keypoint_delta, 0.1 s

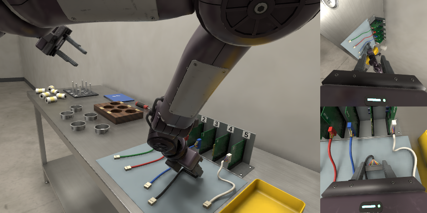R 120 352 519, 49 74 46, 68 0 -73, 49. L -273 46 668, 81 58 -7, 58 -80 13, 41. Camera 378, 2 29 96, 100 -6 0

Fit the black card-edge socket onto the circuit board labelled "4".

R497478497507499494494499508 L508504491511483515497509500
